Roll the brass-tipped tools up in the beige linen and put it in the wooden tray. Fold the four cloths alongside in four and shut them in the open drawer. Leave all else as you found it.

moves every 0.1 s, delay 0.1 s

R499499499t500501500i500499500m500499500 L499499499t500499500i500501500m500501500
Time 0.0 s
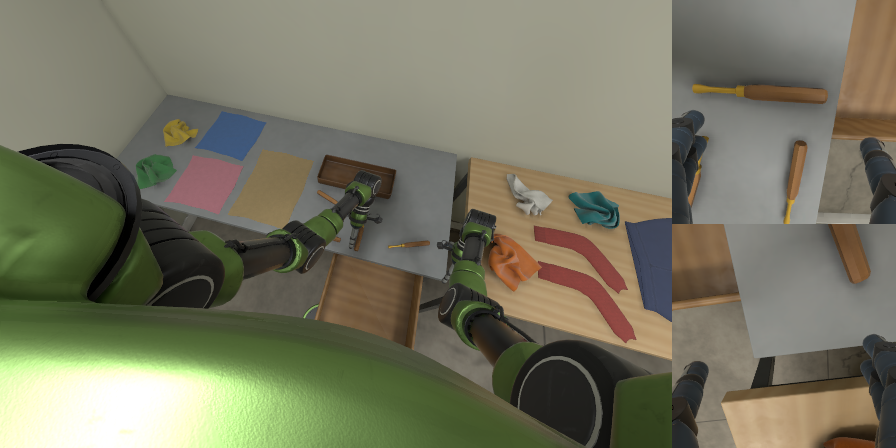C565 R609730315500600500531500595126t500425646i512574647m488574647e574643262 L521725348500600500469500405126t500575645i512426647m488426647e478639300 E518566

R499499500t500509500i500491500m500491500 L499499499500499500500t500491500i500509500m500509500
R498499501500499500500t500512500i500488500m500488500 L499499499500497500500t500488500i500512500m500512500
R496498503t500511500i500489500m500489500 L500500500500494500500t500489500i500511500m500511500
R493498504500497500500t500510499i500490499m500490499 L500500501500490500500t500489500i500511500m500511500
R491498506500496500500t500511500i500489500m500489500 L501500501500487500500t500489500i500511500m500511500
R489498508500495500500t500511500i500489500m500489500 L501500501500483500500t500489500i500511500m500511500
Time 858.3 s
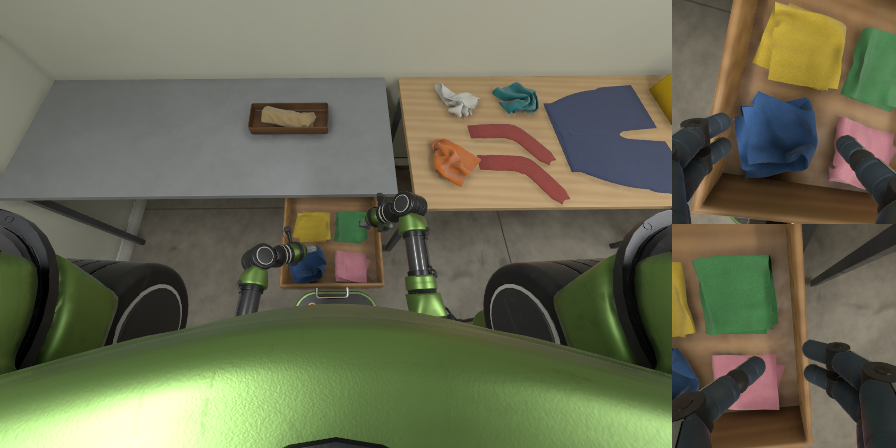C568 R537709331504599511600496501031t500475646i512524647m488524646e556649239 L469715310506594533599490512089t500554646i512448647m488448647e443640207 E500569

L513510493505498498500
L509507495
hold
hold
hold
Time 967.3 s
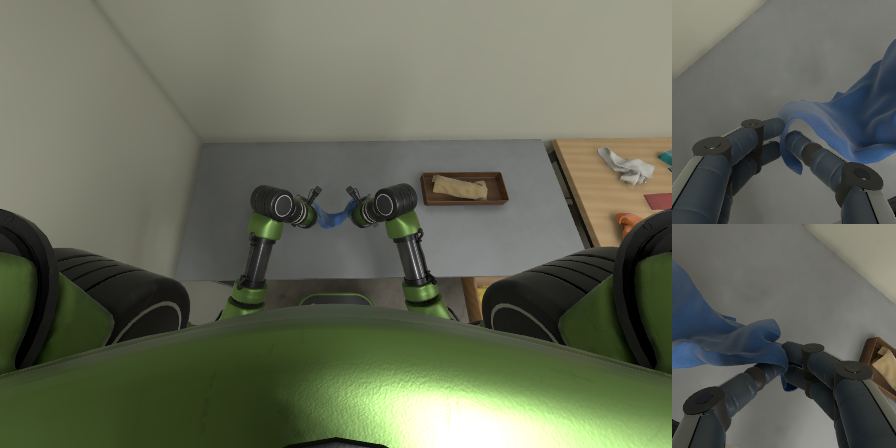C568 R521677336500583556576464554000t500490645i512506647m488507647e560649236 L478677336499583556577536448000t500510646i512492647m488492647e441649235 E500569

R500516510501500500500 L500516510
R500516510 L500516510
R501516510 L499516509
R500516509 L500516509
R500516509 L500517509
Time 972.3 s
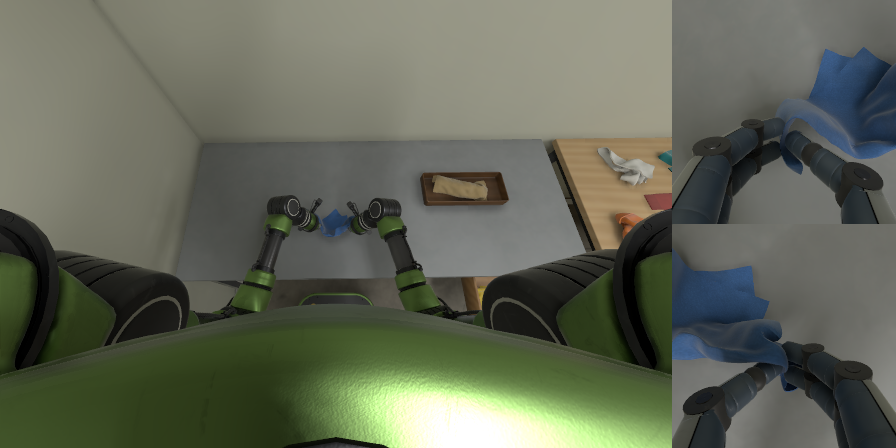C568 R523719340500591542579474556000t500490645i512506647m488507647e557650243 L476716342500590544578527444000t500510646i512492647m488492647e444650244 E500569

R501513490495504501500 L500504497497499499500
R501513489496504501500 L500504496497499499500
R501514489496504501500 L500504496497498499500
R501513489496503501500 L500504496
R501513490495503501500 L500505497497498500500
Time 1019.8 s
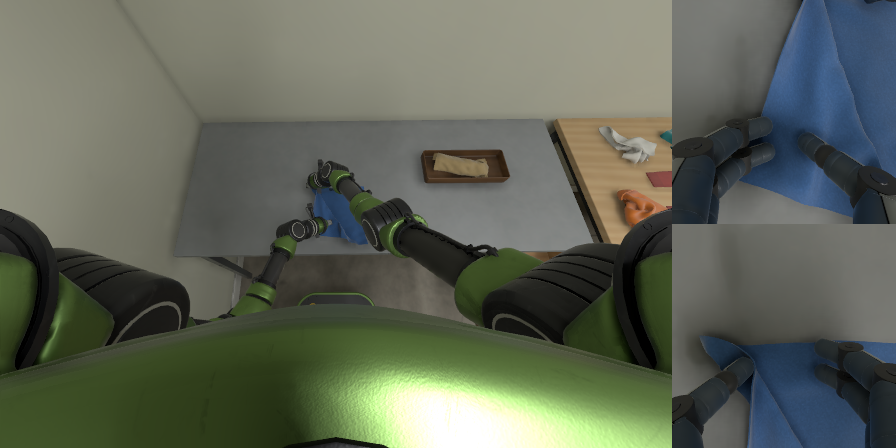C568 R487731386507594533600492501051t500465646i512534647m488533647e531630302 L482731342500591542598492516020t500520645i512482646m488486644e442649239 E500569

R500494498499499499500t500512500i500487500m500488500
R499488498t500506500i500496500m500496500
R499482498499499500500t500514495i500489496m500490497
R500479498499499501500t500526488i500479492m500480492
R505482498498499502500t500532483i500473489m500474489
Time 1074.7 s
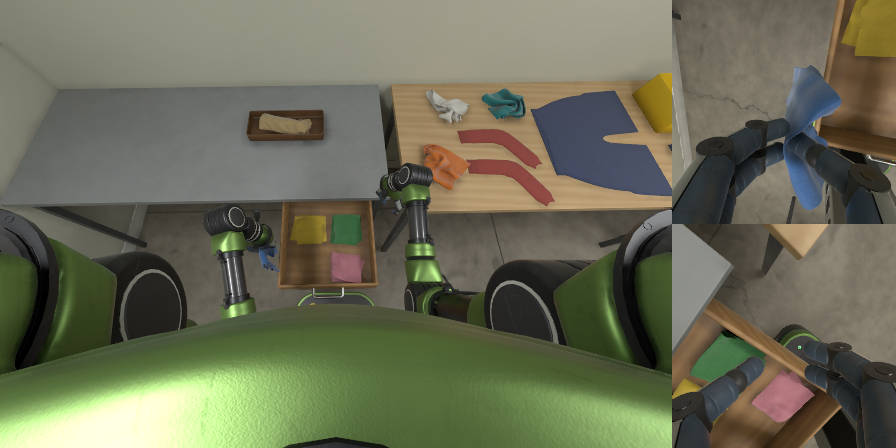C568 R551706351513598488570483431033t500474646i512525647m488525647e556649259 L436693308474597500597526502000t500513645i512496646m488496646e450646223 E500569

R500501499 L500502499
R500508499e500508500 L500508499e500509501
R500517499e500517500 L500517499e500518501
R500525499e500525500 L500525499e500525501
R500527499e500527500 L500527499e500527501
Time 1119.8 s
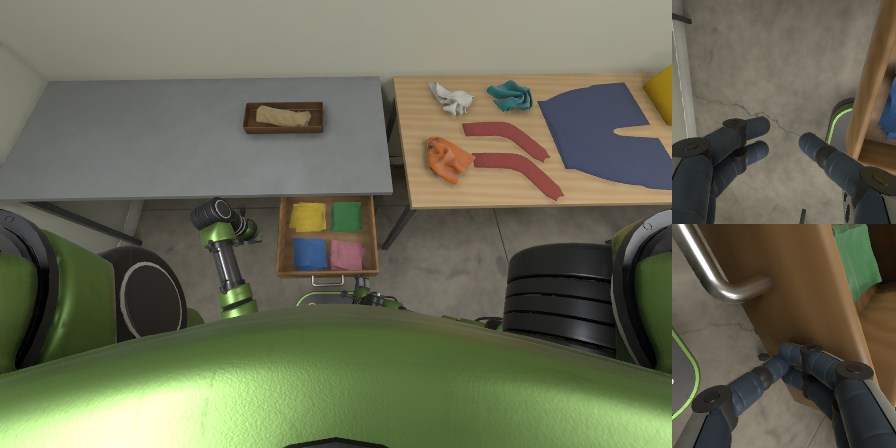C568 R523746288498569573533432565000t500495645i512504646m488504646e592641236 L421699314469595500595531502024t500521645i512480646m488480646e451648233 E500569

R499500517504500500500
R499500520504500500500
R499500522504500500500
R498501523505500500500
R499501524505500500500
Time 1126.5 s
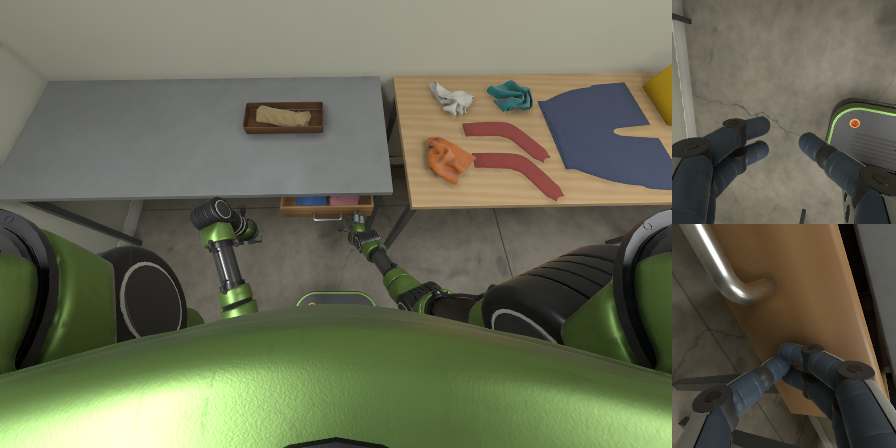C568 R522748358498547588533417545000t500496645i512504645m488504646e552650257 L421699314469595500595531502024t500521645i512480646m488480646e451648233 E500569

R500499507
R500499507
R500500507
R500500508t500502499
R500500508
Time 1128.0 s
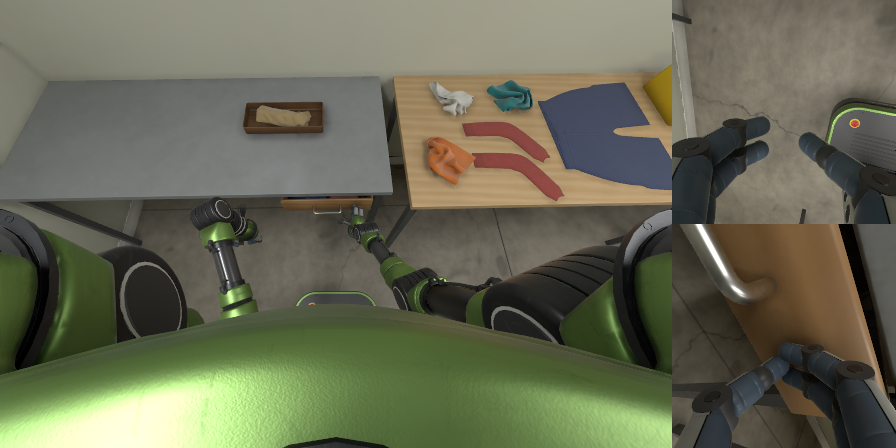C568 R521748367498547588533417545000t500496645i512504645m488504646e550648266 L421699314469595500595531502024t500521645i512480646m488480646e451648233 E500569

R500499507499500501500
R500499507
R500499507
R500499507
R500500507
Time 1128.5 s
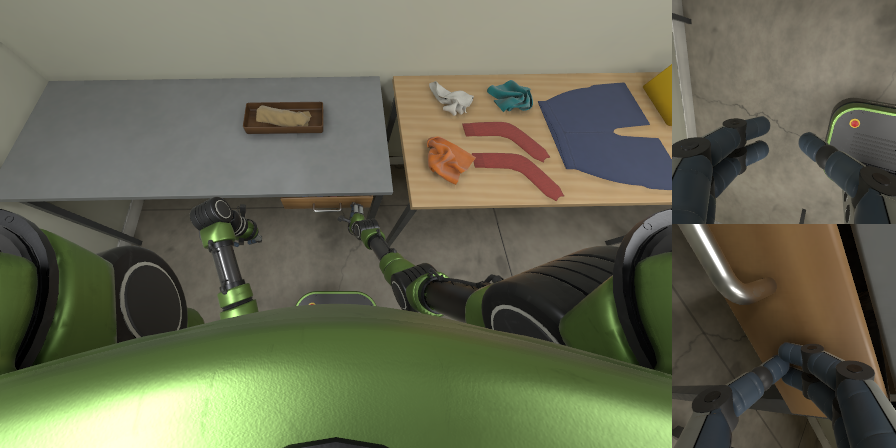C568 R521748369497547588534417545000t500496645i512504645m488504646e549648269 L421699314469595500595531502024t500521645i512480646m488480646e451648233 E500569

R500500507
R500499507
R500499507
R500499507
R500499507
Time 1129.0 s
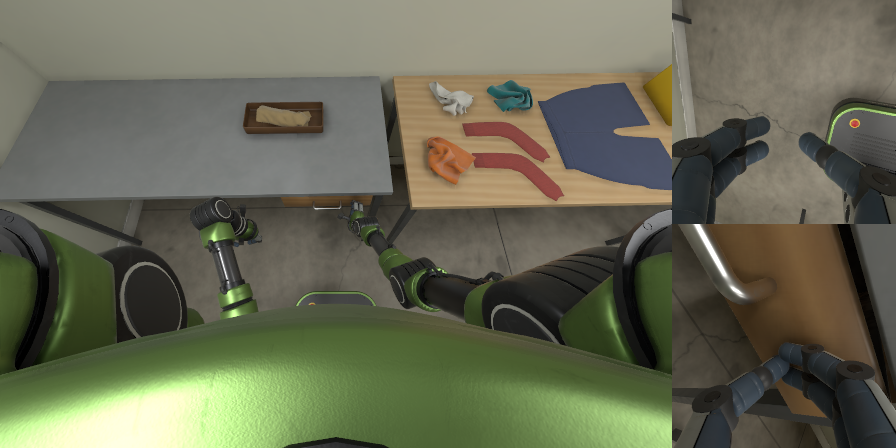C568 R521748372497547588534417545000t500496645i512504645m488504646e548647272 L421699314469595500595531502024t500521645i512480646m488480646e451648233 E500569

R500499507
R500499507
R499499507
R499500507
R500500507
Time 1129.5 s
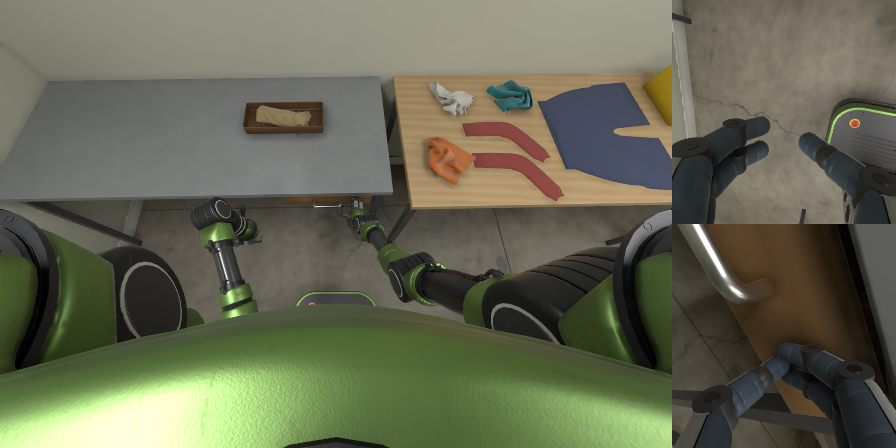C568 R521748374497547588534417545000t500496645i512504645m488504646e547646276 L421699314469595500595531502024t500521645i512480646m488480646e451648233 E500569

R500499506
hold
R500499504t500503499
hold
hold
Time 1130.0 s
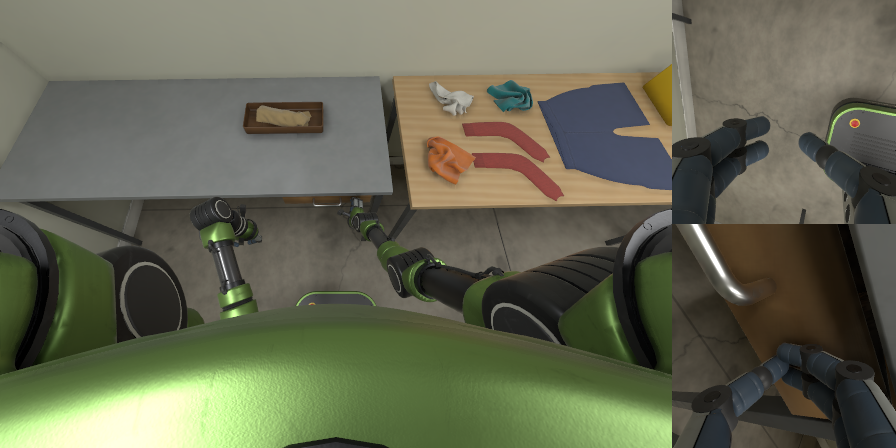C568 R521748376497547588534417545000t500495645i512503644m488504646e547645277 L421699314469595500595531502024t500521645i512480646m488480646e451648233 E500569

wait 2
R500499504
R500499505
R499499506
Rt500502499
R499499507
Ri500504502
hold
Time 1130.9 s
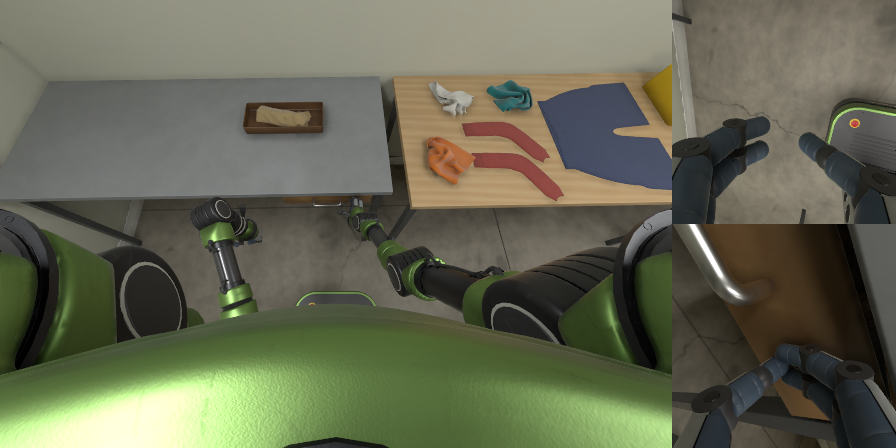C568 R521748376497547588534417545000t500495645i512502643m488504646e547645278 L421699314469595500595531502024t500521645i512480646m488480646e451648233 E500569

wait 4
R500499504
R500499500t500502499
R500499493500501499500
R500498485499501499500
R502497476
R503497469
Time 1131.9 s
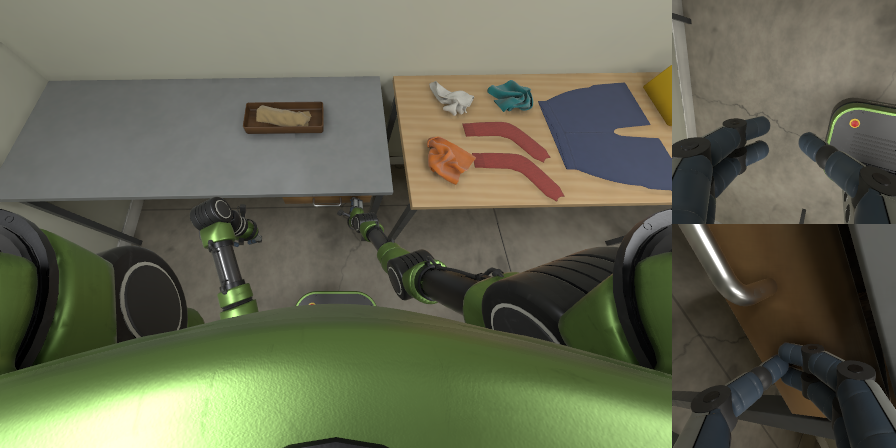C568 R521748374498548588533417545000t500495645i512505645m488504646e547646274 L421699314469595500595531502024t500521645i512480646m488480646e451648232 E500569

R504496467499501500500
R504495467498501500500
R505494468496502502500
R505494470495503504500
R504495479496503504500
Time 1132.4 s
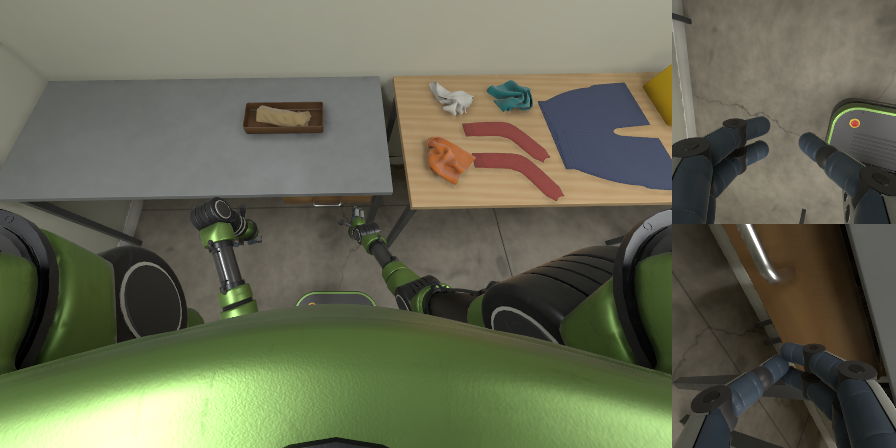C568 R522746362499550586534419548000t500495645i512506645m488504646e552649259 L421699314469595500595531502024t500521645i512480646m488480646e451648233 E500569

Ri500499500
Rt500502499
hold
hold
R501498497500501501500t500497500i500504501m500502500 Lt500509500i500491500m500491500
R502497495499501501500t500478503i500522503m500521503 Lt500518500i500482500m500482500
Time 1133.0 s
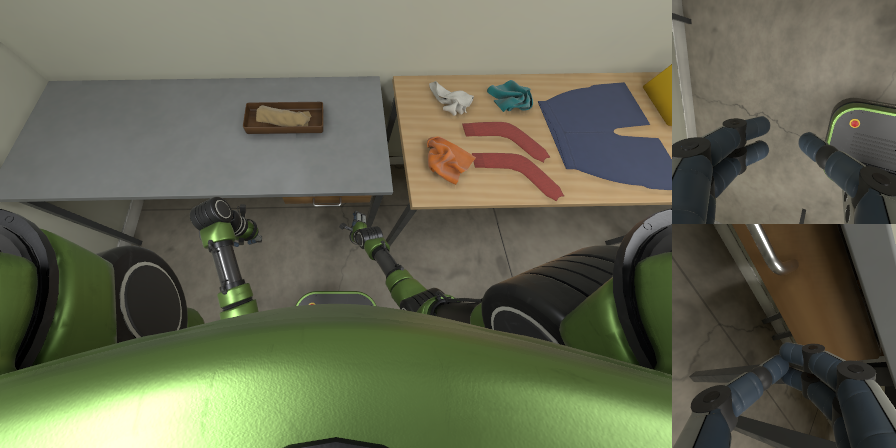C568 R523745356500553584538422550000t500495645i512506646m488504646e554650253 L421699314469595500595531502028t500523645i512478646m488479646e451648233 E500569

R504493490497502503500t500463503i500537503m500540502 Lt500524500i500476500m500475500
R506490486496504504500t500462501i500540500m500544500 Lt500525500i500474500m500474500
R508487482494505506500t500469498i500530498m500532498 L501499499i500482500
R509485480494506507500 L501498499
R509484478493506508500
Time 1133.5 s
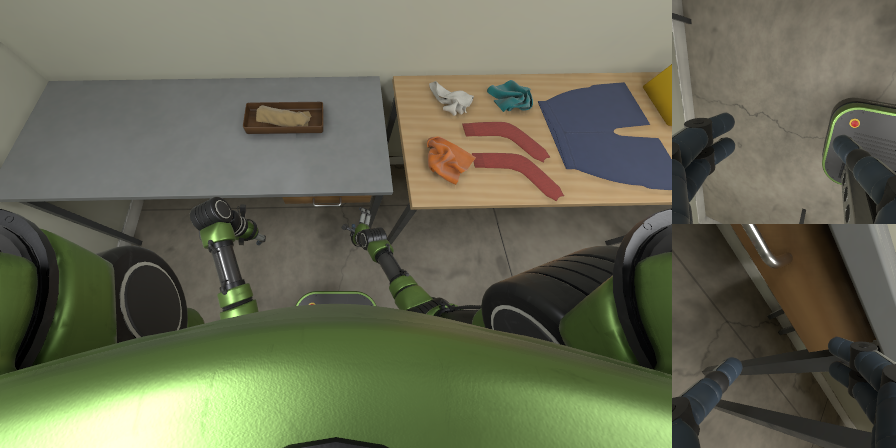C568 R526741351501559581546428552084t500449646i512550647m488551648e557650245 L421699314469595500595531502088t500553645i512448647m488448647e451648233 E500569

R510483478493507508500 L500498499
R510483478493507508500 L500498499499499500500
R510483479493507509500 L500498499
R510483480492507509500
R510483481492507509500
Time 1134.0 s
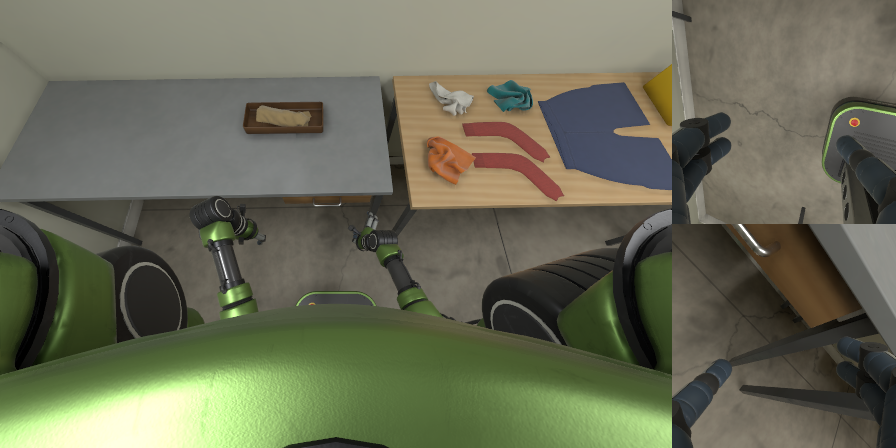C568 R530735342500567574560440554089t500446646i512553647m488553647e559649235 L421698314469595499595531502090t500554645i512447647m488447647e451648233 E500569

R510483483492507508500 L500498499
R510482484493507508500
R509482485493508507500
R509483486494509505500
R509483486494510504500 L500499499
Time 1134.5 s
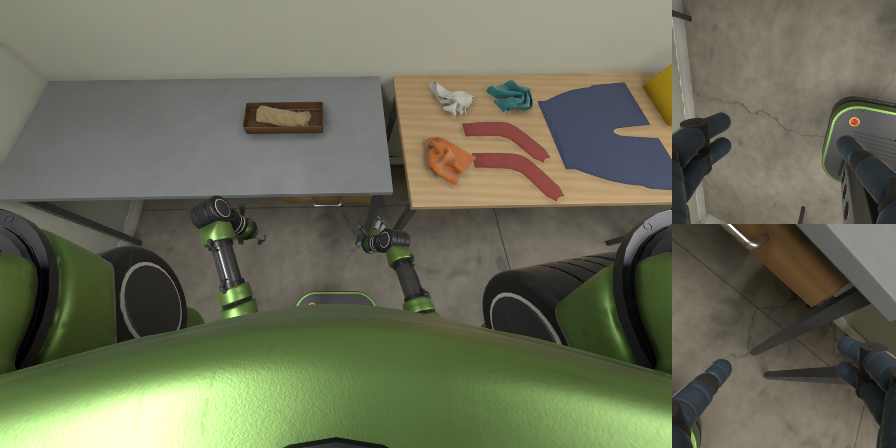C568 R534728335500575566571454553089t500446646i512553647m488553647e559647227 L421698314469595499595531502090t500554645i512447647m488447647e451648233 E500569

R509483487495511503500 L500498499
R509483487494512503500
R508483488495512503500
R509483488494512503500
R509483488495512503500 L501499500
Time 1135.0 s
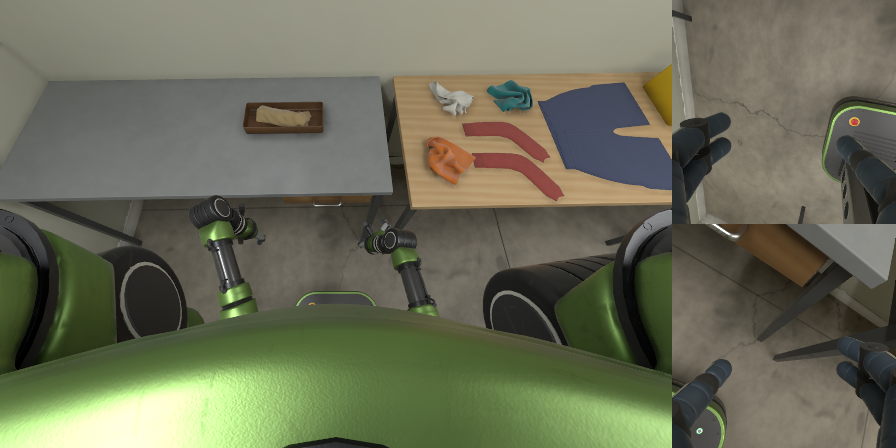C568 R538721330507580559581461543089t500446646i512553647m488553647e559646222 L421697314469595499595531502090t500554645i512447647m488447647e451648233 E500569

R509482489495512504500
R508482489495512504500 L500498499
R508482490494511503500 L500498499
R508483491494511503500
R508483491494512503500
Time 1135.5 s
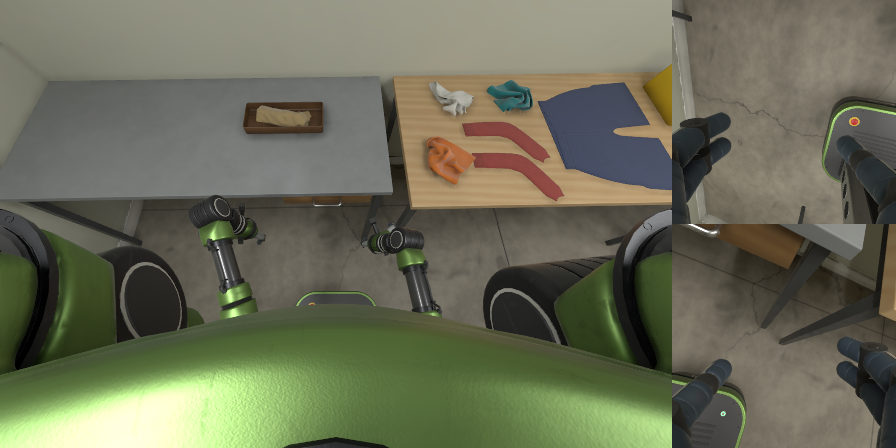C568 R541714326512585552589468533089t500446646i512553647m488553647e559645218 L421697314469595499595531502090t500554645i512447647m488447647e451648234 E500569

R508483492494512503500
R508482493495512503500 L500499500
R508483494495511503500
R508484495495511503500 L500499499
R507486496495510503500 L500499499
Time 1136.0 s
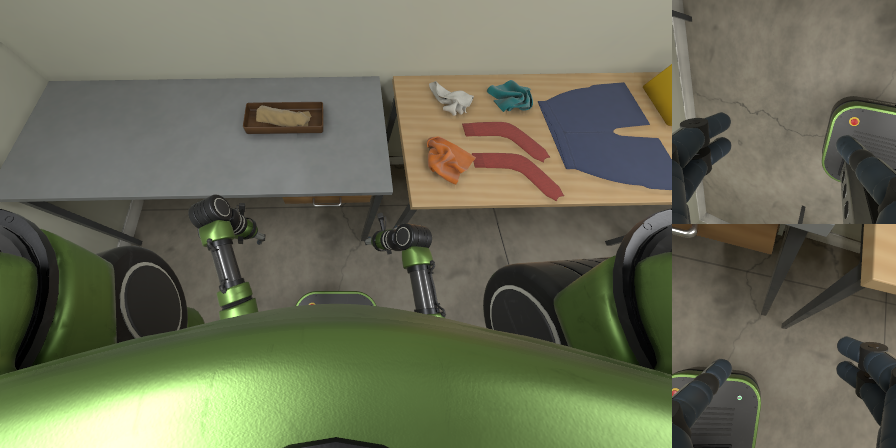C568 R544707322515589542595474520089t500446646i512553647m488553647e558644217 L421697314469595499595531502090t500554645i512447647m488447647e451648234 E500569

R505489497496507502500
R503492498498505501500
hold
hold
hold
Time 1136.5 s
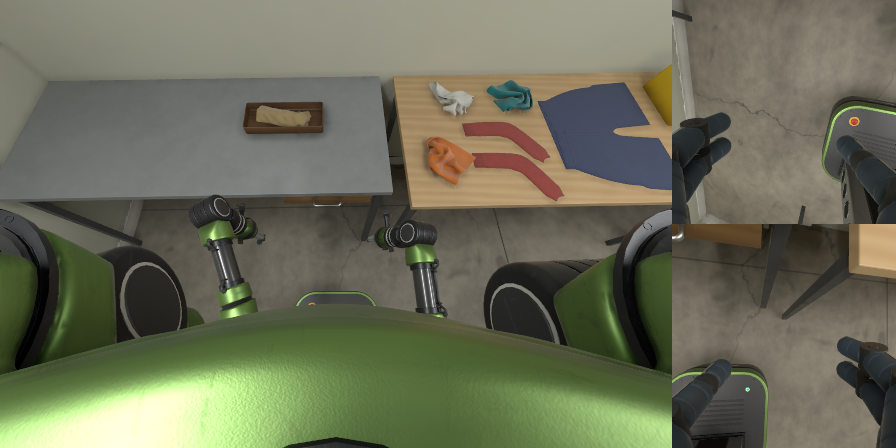C568 R546704321517591537597477512089t500446646i512553647m488553647e557644217 L421696314469595499595531502090t500554645i512447647m488447647e451648234 E500569

hold
hold
hold
hold
hold
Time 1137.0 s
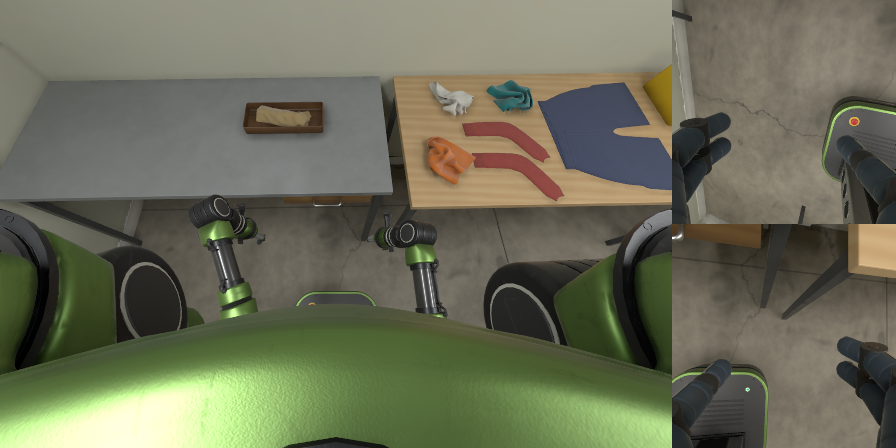C568 R546704321517591537597477512089t500446646i512553647m488553647e557644217 L421696314469595499595531502090t500554645i512447647m488447647e451648234 E500569

hold
hold
hold
hold
hold
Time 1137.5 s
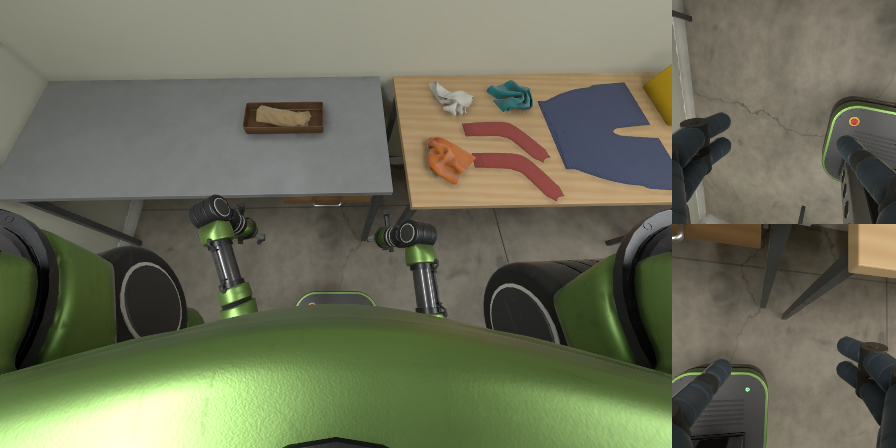C568 R546704321517591537597477512089t500446646i512553647m488553647e557644217 L421696314469595499595531502090t500554645i512447647m488447647e451648234 E500569

done
